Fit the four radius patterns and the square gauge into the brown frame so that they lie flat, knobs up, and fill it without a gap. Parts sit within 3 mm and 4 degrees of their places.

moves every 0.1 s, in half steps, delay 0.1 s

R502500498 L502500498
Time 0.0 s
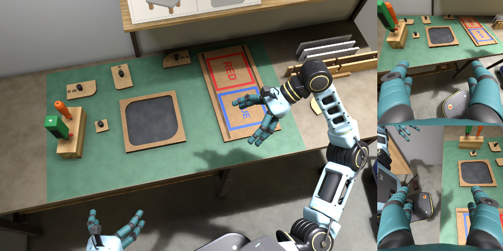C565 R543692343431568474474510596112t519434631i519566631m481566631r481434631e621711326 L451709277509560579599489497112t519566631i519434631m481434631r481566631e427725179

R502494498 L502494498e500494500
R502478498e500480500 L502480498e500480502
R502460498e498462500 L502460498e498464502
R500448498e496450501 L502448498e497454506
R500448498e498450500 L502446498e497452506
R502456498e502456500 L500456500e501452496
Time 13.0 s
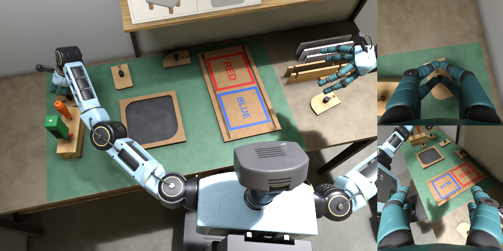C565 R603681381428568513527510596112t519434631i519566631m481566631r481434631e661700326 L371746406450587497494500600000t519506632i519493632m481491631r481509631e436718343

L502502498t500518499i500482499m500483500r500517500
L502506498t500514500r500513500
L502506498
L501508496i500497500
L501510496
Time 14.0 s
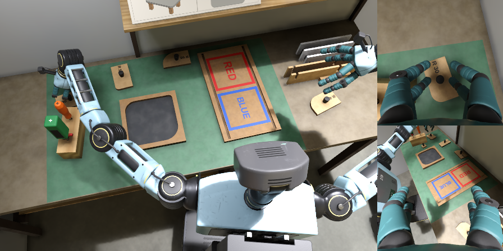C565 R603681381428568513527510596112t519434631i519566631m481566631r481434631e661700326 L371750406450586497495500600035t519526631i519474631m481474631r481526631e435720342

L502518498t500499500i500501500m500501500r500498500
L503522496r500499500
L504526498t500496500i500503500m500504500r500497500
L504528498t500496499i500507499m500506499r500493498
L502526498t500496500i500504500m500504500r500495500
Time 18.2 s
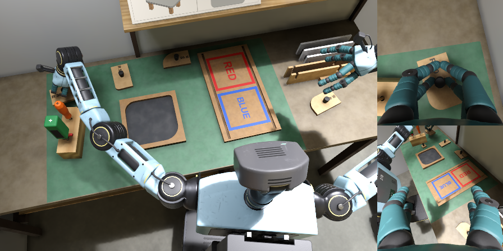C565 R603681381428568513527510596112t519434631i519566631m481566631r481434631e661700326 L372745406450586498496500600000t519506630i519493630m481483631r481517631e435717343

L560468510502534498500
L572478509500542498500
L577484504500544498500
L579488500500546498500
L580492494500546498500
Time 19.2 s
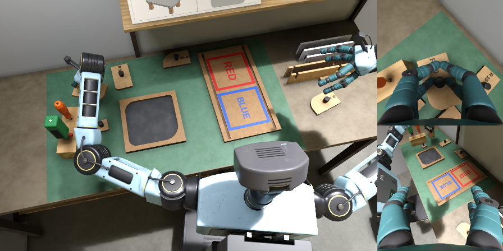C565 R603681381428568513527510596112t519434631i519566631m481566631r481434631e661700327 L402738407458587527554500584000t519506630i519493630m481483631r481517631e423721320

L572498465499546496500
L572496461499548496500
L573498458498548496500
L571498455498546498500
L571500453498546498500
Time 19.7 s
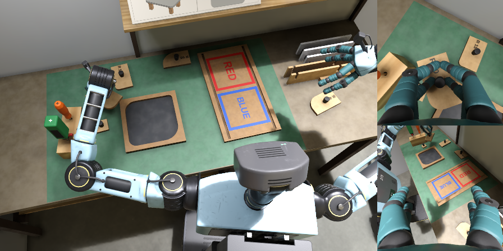C565 R603681381428568513527510596112t519434631i519566631m481566631r481434631e661700327 L417738399470587539580500560000t519506630i519493630m481483631r481517631e420717307

L570502449498546498500e496490438
L570502447498548496500
L569502445498548496500
L567506443498548496500
L567510441498548498500
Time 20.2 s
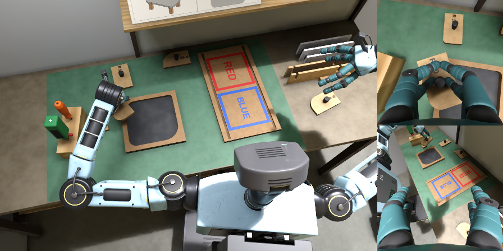C565 R603681381428568513527510596112t519434631i519566631m481566631r481434631e661700327 L433739389485588546596500529000t519506630i519493630m481483631r481517631e420715293

L567514441498548498500
L565522441498546498500
L561534444498544498500
L549550455498534498500
L532560470500524498500
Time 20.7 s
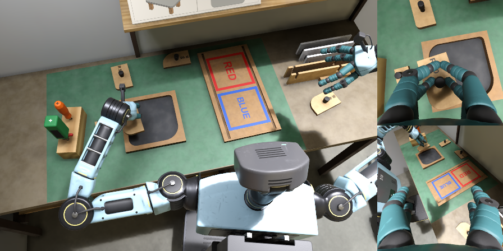C565 R603681381428568513527510596112t519434631i519566631m481566631r481434631e661700327 L447744377501588547600501496000t519506630i519493630m481483631r481517631e423714279

L516554484
L507540491
L501520496
hold
hold
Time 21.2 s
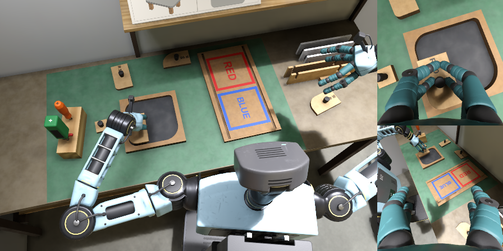C565 R603681381428568513527510596112t519434631i519566631m481566631r481434631e661700327 L450753374506588547599500488000t519506630i519493630m481483631r481517631e424713276

hold
hold
hold
L502502500496500501500
L502506502
L500508502496500501500
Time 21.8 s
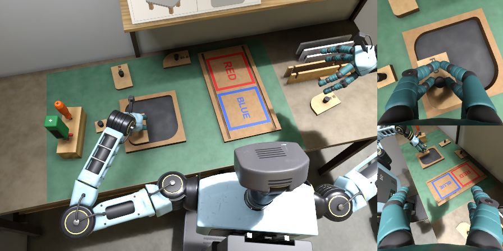C565 R603681381428568513527510596112t519434631i519566631m481566631r481434631e661700327 L450754374505589545599500488000t519506630i519493630m481483631r481517631e424713277

L500508502
hold
L500502498
L499502496
hold
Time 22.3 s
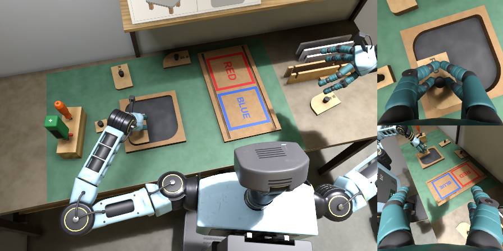C565 R603681381428568513527510596112t519434631i519566631m481566631r481434631e661700327 L450755375506589545599500488000t519506630i519493630m481483631r481517631e424713277

L500502498
L500502498
L500502498
L500504498
L499506496
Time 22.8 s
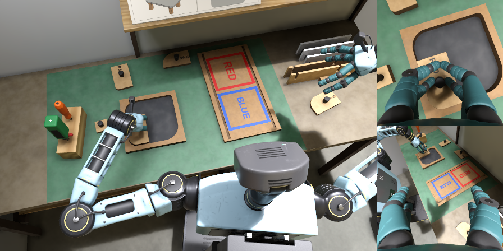C565 R603681381428568513527510596112t519434631i519566631m481566631r481434631e661700327 L450756375505589545599500488000t519506630i519493630m481483631r481517631e424713277

L499508494
L499508494
L497506494
hold
L498500496
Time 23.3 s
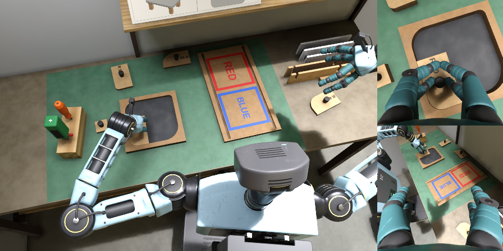C565 R603681381428568513527510596112t519434631i519566631m481566631r481434631e661700327 L449758374505589545599500488000t519506630i519493630m481483631r481517631e424713276

L499500496
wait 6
Lt500503500i500498500m500502499r500498499
Lt500510501i500490501m500498500r500502500
Lt500515501i500485501m500495500r500505500
Lm500495500r500505500
Lt500508500i500491500r500504500
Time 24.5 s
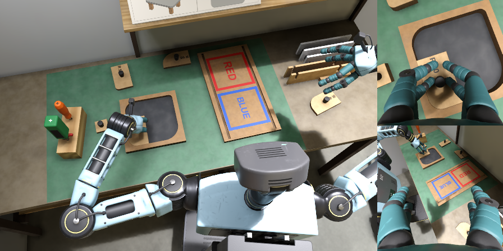C565 R603681381428568513527510596112t519434631i519566631m481566631r481434631e661700327 L449758374505589545599500489018t519517631i519484631m481480631r481520631e424713276

hold
hold
L500496498t500506500i500494500m500495500r500505500
L500480498m500494500r500505500
L499462504500496500500m500495500e494510513
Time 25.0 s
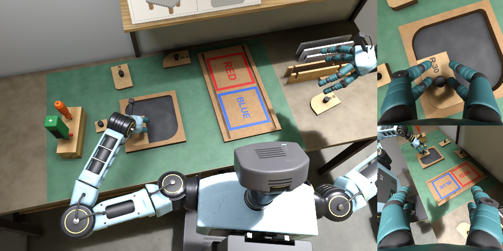C565 R603681381428568513527510596112t519434631i519566631m481566631r481434631e661700327 L449757374505589545599500489036t519526631i519474631m481474631r481526631e424713276

L489444528502486500500
L481440553506474499500
L473452572508464499500
L470470579510458501500
L470484579510454501500
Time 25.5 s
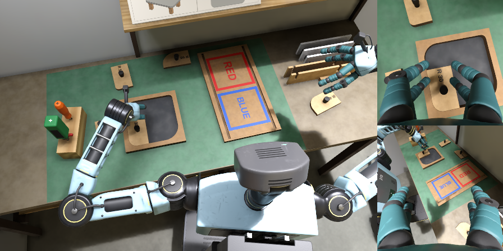C565 R603681381428568513527510596112t519434631i519566631m481566631r481434631e661700327 L445747385497588548600499507040t519528631i519472631m481472631r481528631e421714288

L470492577510452503500
L471496572510452503500
L474500568511452505500
L476500566509452505500
L476502564509452505500
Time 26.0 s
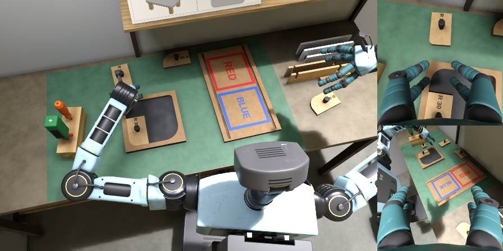C565 R603681381428568513527510596112t519434631i519566631m481566631r481434631e661700326 L438746401478585549591499542040t519528631i519472631m481472631r481528631e420718306

L478502561509454505500
L477502557509454507500
L479502555507452507500
L479502555505452507500
L481502553505452507500
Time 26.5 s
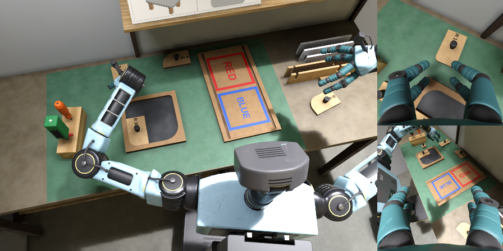C565 R603681381428568513527510596112t519434631i519566631m481566631r481434631e661700326 L433746414460582541571500570040t519528631i519472631m481472631r481528631e424723324

L481502553505454507500
L482502551505454507500
L482504551505454507500
L482502549505452507500
L482504549503452508500e560486573
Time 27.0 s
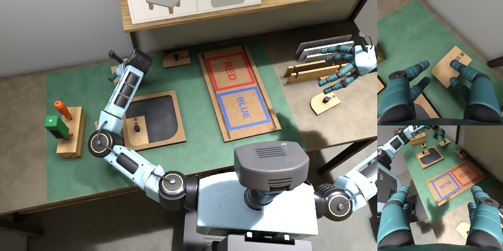C565 R603681381428568513527510596112t519434631i519566631m481566631r481434631e661700326 L428747425445579526542500591040t519528631i519472631m481472631r481528631e434726342

L484504546503454508500e564476570
L484502544503456508500e569470570
Re498498502 L487500538503462508500e572470561
L488498532501468508500e571468551
L491498521501476506500
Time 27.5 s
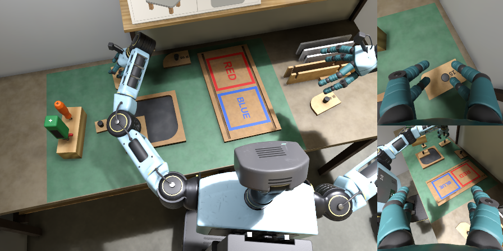C565 R603681381428568513527510596112t519434631i519566631m481566631r481434631e661700326 L425748434436577507512501599040t519528631i519472631m481472631r481528631e449720356

L494498513502484504500
L497498504
hold
hold
hold
hold
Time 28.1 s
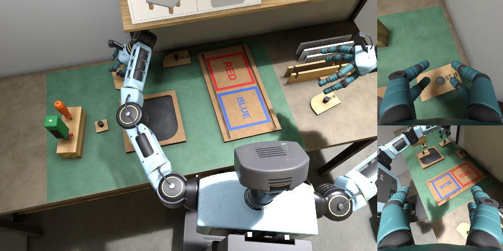C565 R603681381428568513527510596112t519434631i519566631m481566631r481434631e662700326 L424748436435576503505500600040t519528631i519472631m481472631r481528631e454718359

hold
hold
L498500498
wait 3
L499516496t500499500i500501500
L500532498t500495499i500507499m500506499r500494499
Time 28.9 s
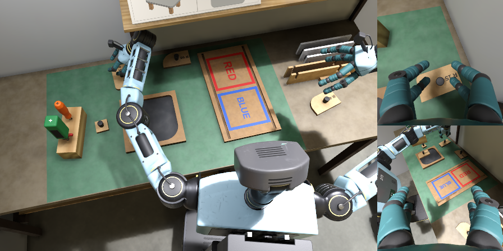C565 R603681381428568513527510596112t519434631i519566631m481566631r481434631e661700326 L424748436435576503505500600040t519528631i519472631m481472631r481528631e454719359

L498546498t500495500i500505500m500504500r500495500
L498546498t500495500i500505500m500504500
L499536496t500496500i500505500m500504500r500496500
L499522496t500495500i500505500m500504500r500496500
L500510498t500495500i500505500m500504500r500495500
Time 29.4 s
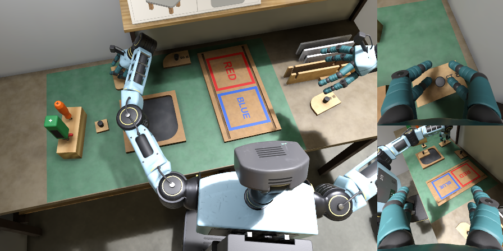C565 R603681381428568513527510596112t519434631i519566631m481566631r481434631e661700326 L423757436435576503505500600027t519522631i519479631m481477631r481522631e453722358

Lt500495500i500505500m500504500r500496500
Lt500495500i500505500m500504500r500496500
Lt500495500i500505500m500504500r500496500
Lt500495500i500505500m500504500r500496500
Lt500495500i500505500m500499500r500501500
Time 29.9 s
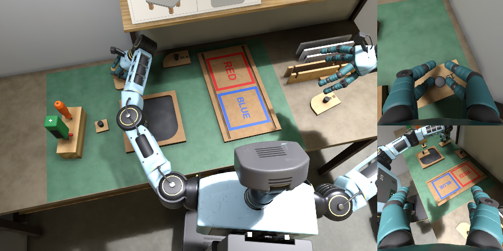C565 R603681381428568513527510596112t519434631i519566631m481566631r481434631e661700326 L423758436435576503505500600012t519514631i519486631m481482631r481517631e453723358

Lt500495500i500505500m500499500r500501500
Lt500495500i500505500
Lt500495500i500505500
Lt500495500i500505500
Lt500497499i500504498m500505499r500494498
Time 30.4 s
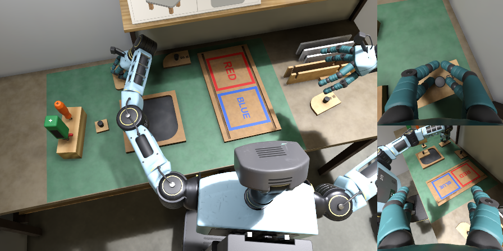C565 R603681381428568513527510596112t519434631i519566631m481566631r481434631e661700326 L423758436435576503505500600000t519507631i519492631m481481631r481518631e453723358

Lt500493496i500512494m500514496r500485495
Lt500498500i500503500m500504501r500499500
Lt500497499i500504498m500502499r500497499
Li500505498m500503499r500496499
Lt500496498
hold
Lt500497499i500505498
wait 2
L501496496
L501490496i500504498
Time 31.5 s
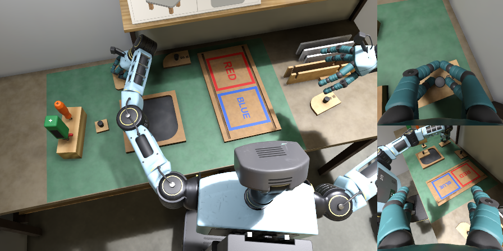C565 R603681381428568513527510596112t519434631i519566631m481566631r481434631e661700326 L423758436435576503505500600000t519506631i519493631m481483631r481517631e453723358

L499480496t500498499
L500470498
L500466498
L502466498
L501476496
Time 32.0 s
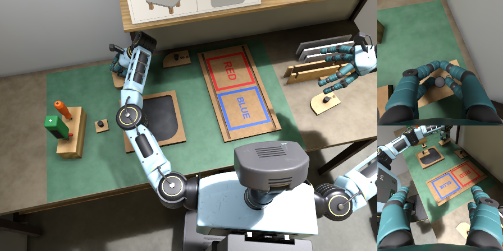C565 R603681381428568513527510596112t519434631i519566631m481566631r481434631e661700326 L423753436435576503505500600000t519506631i519493631m481483631r481517631e453720358

Lt500498498
hold
L500498498
Lt500498499
hold
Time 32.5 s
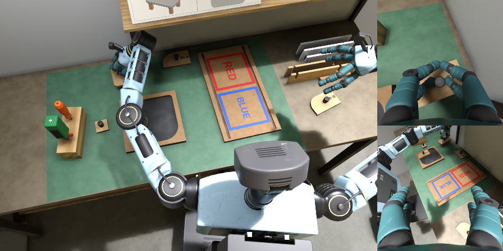C565 R603681381428568513527510596112t519434631i519566631m481566631r481434631e661700326 L423751436435576503505500600000t519506630i519493631m481483631r481517631e453720358

hold
L503492496500506500500
L507484491500512500500
L512480486500526500500
L518482482500536500500
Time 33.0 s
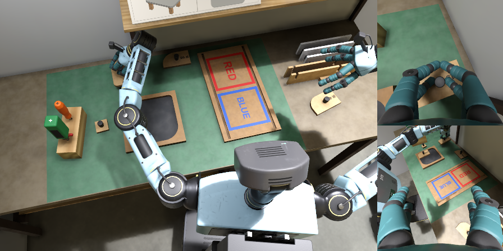C565 R603681381428568513527510596112t519434631i519566631m481566631r481434631e662700326 L424749436435576508512500599000t519506630i519494631m481483631r481517631e450720356

L523486477500544500500i500503498
L525488477500546500500
L525488477500546500500
L525490477498546498500
L525490477498546498500
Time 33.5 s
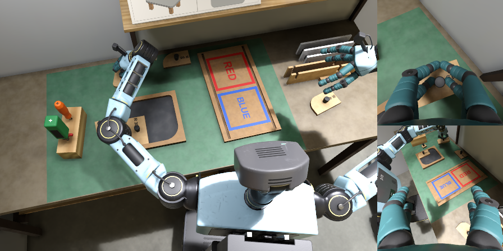C565 R603681381428568513527510596112t519434631i519566631m481566631r481434631e661700326 L430747432441575529544500590000t519506630i519493630m481483631r481517631e437721345

L525490477500546498500
L525490479500548498500
L525492479500548498500
L525492479500548498500
L525492477500546500500
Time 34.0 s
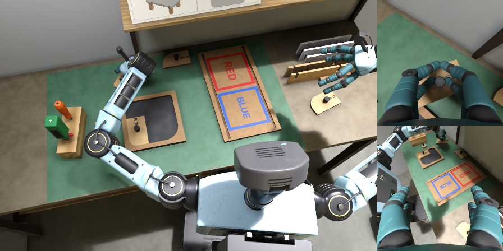C565 R603681381428568513527510596112t519434631i519566631m481566631r481434631e661700326 L435745428455576547572500569000t519506630i519493630m481482631r481517631e429721334

L527490476500546500500
L527490476498548500500
L527492476498548498500
L525492477500548498500
L525492477500548498500
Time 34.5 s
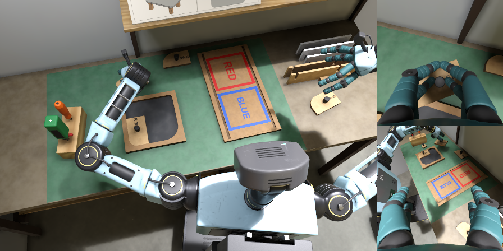C565 R603681381428568513527510596112t519434631i519566631m481566631r481434631e661700326 L442744423474576560592500540000t519506630i519493630m481482631r481517631e424721323

L525492477500548498500
L525492477500546500500
L527492476500546500500
L527492476500548500500
L527492476500548498500
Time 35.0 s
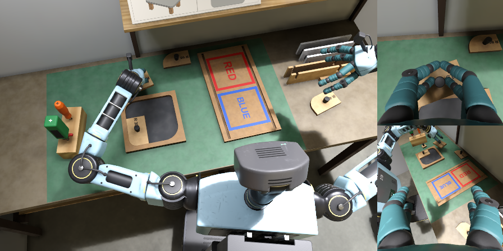C565 R603681381428568513527510596112t519434631i519566631m481566631r481434631e661700326 L448743419496576565600501506000t519506630i519493630m481482631r481517631e421720314

L525492477500548498500
L525492477500548498500
L525492477500548500500
L527492476500548500500
L525494477500546500500
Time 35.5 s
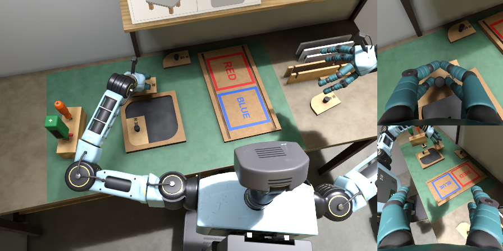C565 R603681381428568513527510596112t519434631i519566631m481566631r481434631e661700326 L454742414519576562595501470000t519506630i519493630m481482631r481517631e420719309

L525494477498546500500
L527494476498548500500
L527494476500548500500
L527496474500548500500
L525496475500546500500
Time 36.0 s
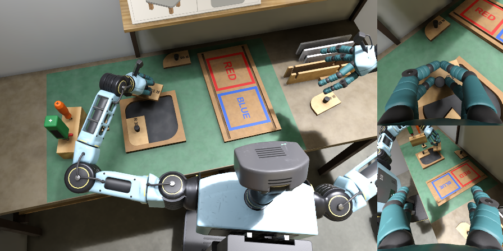C565 R603681381428568513527510596112t519434631i519566631m481566631r481434631e661700326 L460741409539576551579501439000t519506630i519493630m481482631r481517631e420719309

L525496475500546500500
L527496474500546500500
L527496474500548498500
L527496474498548500500
L525496475498548500500
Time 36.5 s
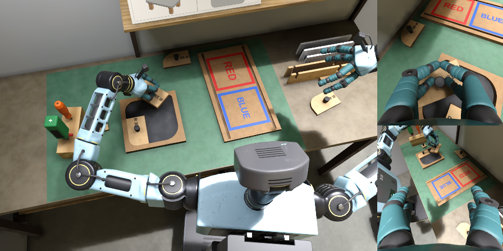C565 R603681381428568513527510596112t519434631i519566631m481566631r481434631e661700326 L466740403555576534553500415000t519506630i519493630m481482631r481517631e421719312

L525498475500546500500
L525500475500546500500
L525502475500546500500
L527506474500546500500
Re498500502 L527508474500546500500e510498533
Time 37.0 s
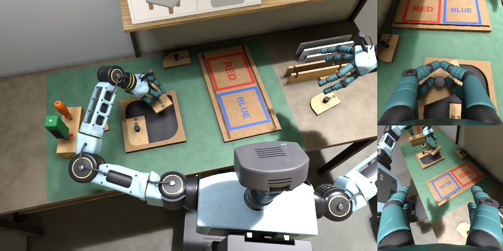C565 R603681381428568513527510596112t519434631i519566631m481566631r481434631e661700326 L472741397563576514521500402000t519506630i519493630m481482631r481517631e422720318

L525516475500546502500
L523522475500544502500
L518538480498536500500
L514550484498528500500
L507550491
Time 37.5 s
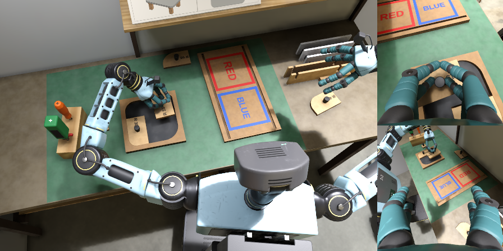C565 R603681381428568513527510596112t519434631i519566631m481566631r481434631e661700326 L476747393564577494491500400000t519506630i519493630m481482631r481517631e424721323

L503538496
L501520496
hold
hold
hold
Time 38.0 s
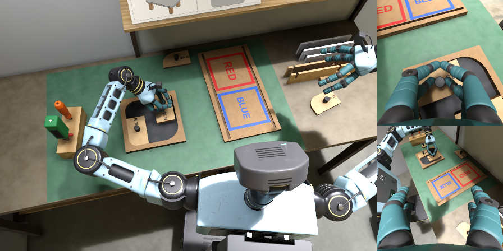C565 R603681381428568513527510596112t519434631i519566631m481566631r481434631e661700326 L477753392564577492488500401000t519506630i519493630m481482631r481517631e424722323

hold
hold
hold
L504502499502502500500
L508504499502502498500
